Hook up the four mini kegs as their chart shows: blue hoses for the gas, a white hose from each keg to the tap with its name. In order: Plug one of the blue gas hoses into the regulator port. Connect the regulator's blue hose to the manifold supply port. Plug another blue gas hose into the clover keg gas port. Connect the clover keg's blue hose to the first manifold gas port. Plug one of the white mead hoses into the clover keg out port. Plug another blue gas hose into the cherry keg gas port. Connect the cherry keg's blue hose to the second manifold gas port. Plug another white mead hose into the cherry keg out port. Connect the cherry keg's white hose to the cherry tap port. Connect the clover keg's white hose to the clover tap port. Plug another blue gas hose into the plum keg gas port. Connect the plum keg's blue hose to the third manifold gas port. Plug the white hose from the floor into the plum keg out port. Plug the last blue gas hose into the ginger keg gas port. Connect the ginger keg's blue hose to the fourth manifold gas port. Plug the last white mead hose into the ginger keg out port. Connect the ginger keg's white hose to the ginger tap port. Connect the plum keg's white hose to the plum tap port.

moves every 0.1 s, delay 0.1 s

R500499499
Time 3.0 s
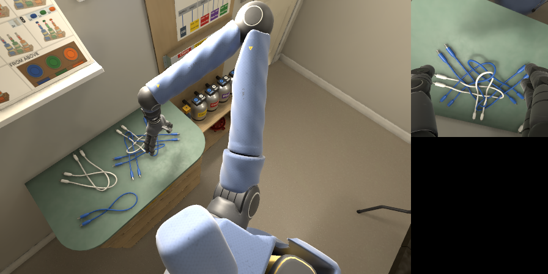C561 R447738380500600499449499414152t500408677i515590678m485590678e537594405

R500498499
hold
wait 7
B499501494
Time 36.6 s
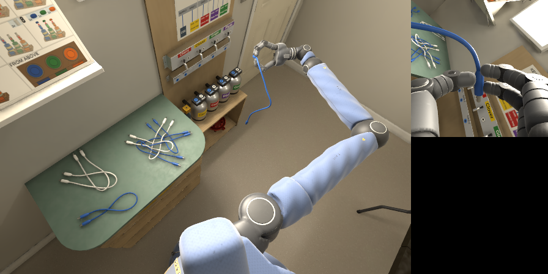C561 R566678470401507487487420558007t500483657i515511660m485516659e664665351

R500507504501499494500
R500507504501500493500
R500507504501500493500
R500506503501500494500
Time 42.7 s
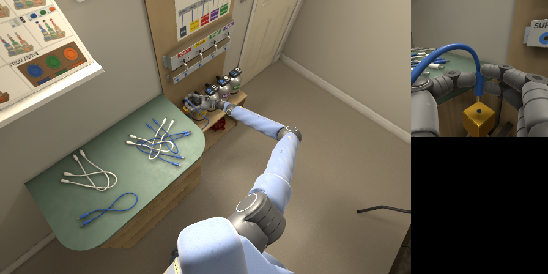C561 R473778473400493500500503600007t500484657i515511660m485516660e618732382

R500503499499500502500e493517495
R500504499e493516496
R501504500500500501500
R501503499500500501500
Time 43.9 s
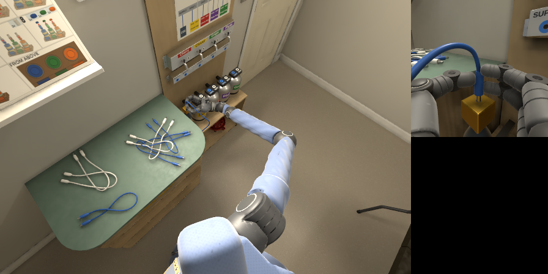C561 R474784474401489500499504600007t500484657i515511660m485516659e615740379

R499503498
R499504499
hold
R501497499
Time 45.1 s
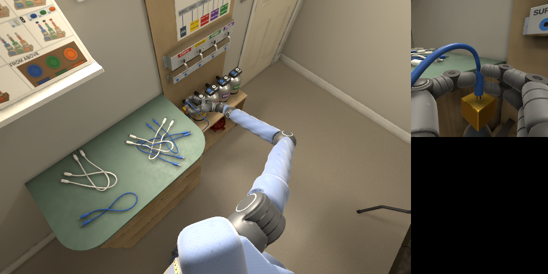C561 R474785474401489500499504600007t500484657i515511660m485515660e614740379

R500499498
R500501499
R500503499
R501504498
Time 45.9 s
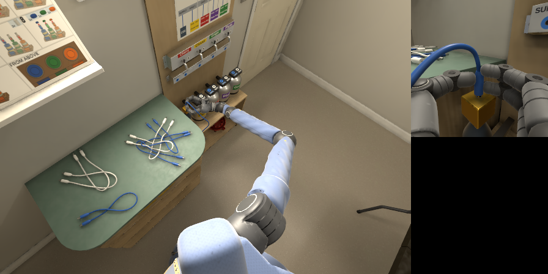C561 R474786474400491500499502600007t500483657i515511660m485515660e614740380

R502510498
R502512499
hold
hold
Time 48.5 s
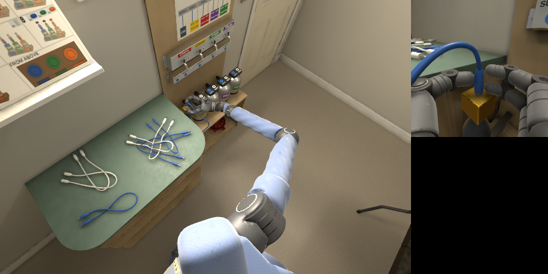C561 R474787473400498500500501600013t500481659i515516660m485518660e617735381

Ri500495500
Ri500495500m500500499
Rt500504498i500498499m500497499
Rt500510495i500494496m500492496
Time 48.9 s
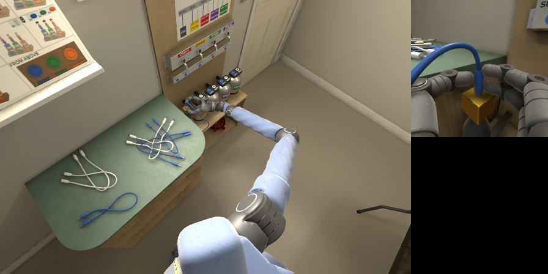C561 R474787473400498500500501600013t500479659i515512661m485518660e617735381

Rt500514493i500491494m500488495
hold
Rt500512494i500491495
Rt500514492i500489494m500488494
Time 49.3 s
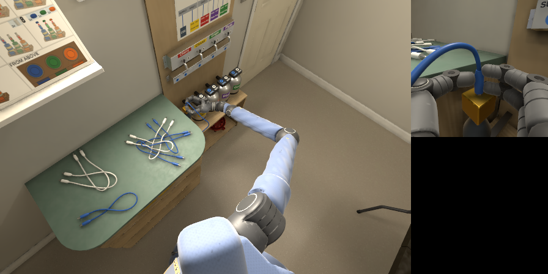C561 R474787473400498500500501600009t500483658i515512660m485516660e617735381

Rt500515491i500488493m500486493
Rt500517490i500486492m500485492
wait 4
R499499498
hold
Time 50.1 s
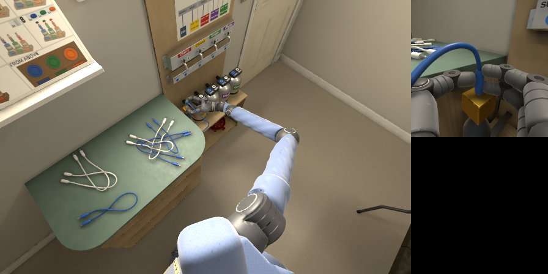C561 R474787473400498500500501600008t500484658i515512660m485516660e617735381

hold
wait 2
R500501499
R500503499
R500504498
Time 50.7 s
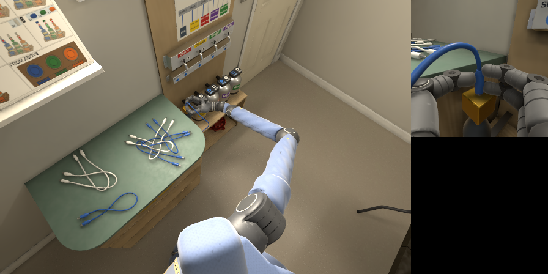C561 R474787473400498500500501600008t500484658i515512660m485516660e616735381

R500506498
R500507498499500500500
R500508498
hold
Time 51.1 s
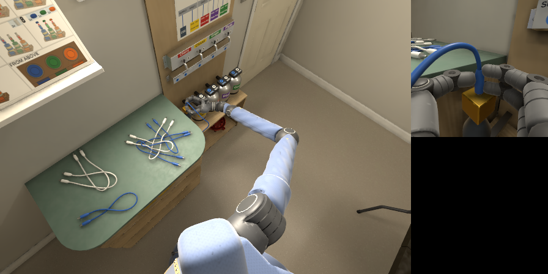C561 R474787473400498500500501600008t500484658i515512660m485516660e616736381

hold
hold
R501506498
R501505498
R501502498500500500500
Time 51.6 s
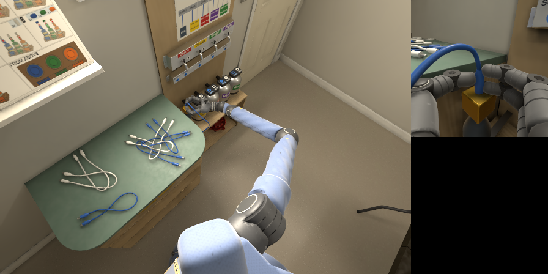C561 R474788473400498500500501600008t500484658i515512660m485516660e616735381

hold
hold
R500501498499500500500
R500501498499500499500
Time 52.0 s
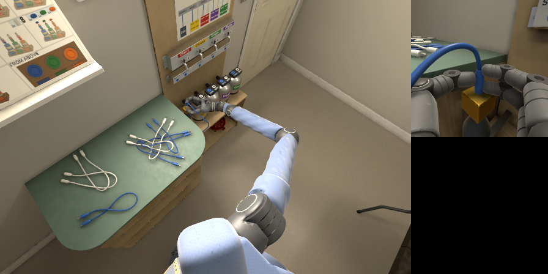C561 R474788473400499500500500600008t500484658i515512660m485516660e616735381

R500501498500500498500
R500501498500500498500
hold
hold
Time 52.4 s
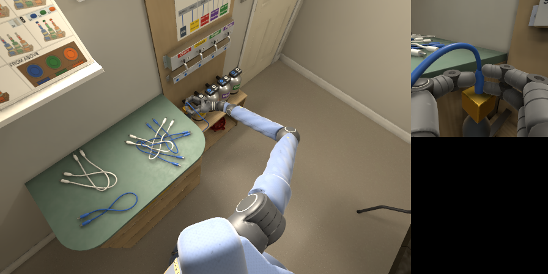C561 R474788473400502500500500600008t500484658i515512660m485516660e617733382

hold
R501502498
R501503498
R501505498
R501507498
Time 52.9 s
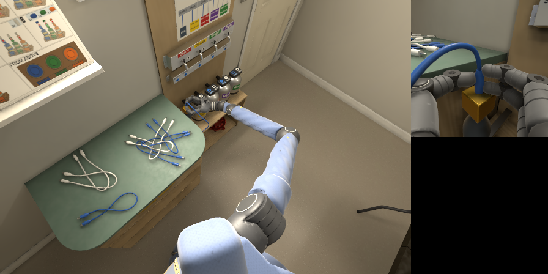C561 R474788473400502500500500600008t500484658i515512660m485516660e617733382

R501508498
R501509498
R501510498
R501512498
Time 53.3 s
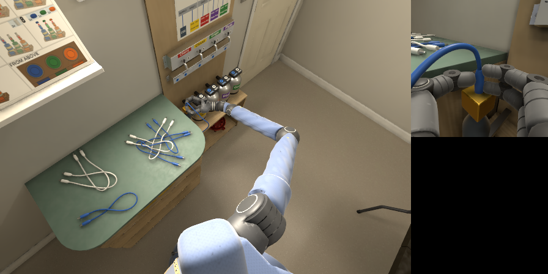C561 R474788473400502500500499600008t500484658i515512660m485516660e616733382

hold
hold
R502508498
R502504497
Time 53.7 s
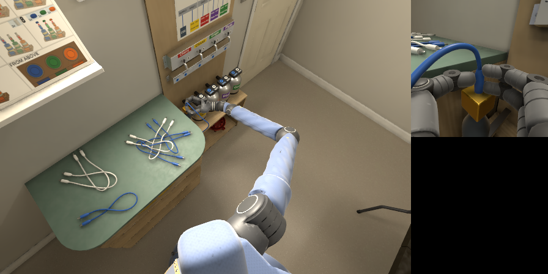C561 R474788473400502500500499600008t500484658i515512660m485516660e616734382

R501503497498497499500
R501504498499495497500
R501504498500492495500
R501504497500490493500
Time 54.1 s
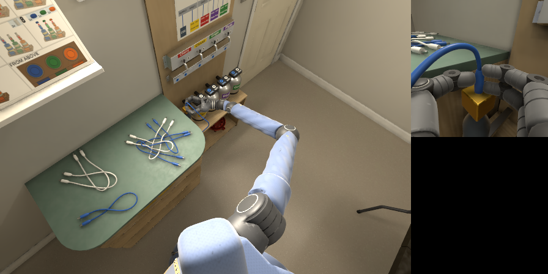C561 R473788473400505495495500600008t500484658i515512659m485516660e615732384

R501504497500489493500
R501504497500489493500
R501504497500489494500
R501504497500489495500
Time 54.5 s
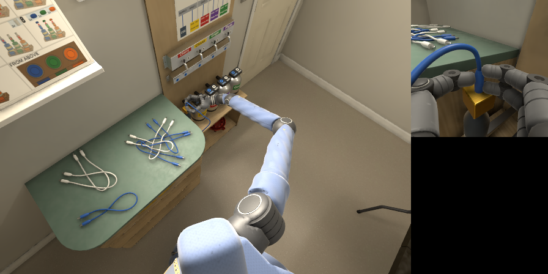C561 R473789473403514481481500598008t500483659i515512658m485515660e609724390

R501504497500489495500
R502504497500488495500
R502504497500488496500
R502504497500487497500
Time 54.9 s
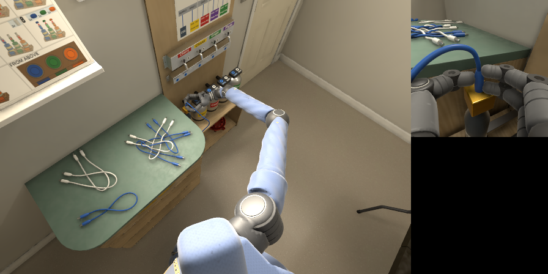C561 R473789473409519464464501593008t500483659i515511657m485515659e596716400

R502504496500487498500
R501504497500487498500i500487495m500486493
R502504497500487498500t500511493i500494499m500492496
R502503497500487499500t500500498i500504502m500501500
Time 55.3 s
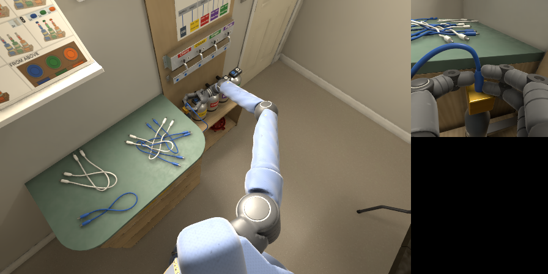C561 R473789472417521449448501585008t500482660i515511657m485515659e579709407

R502502497500491499500t500494500i500510503m500506501
R501502497500495499500i500510503m500506501
Rt500494499i500509502m500507501
Rt500498499i500503501m500506501
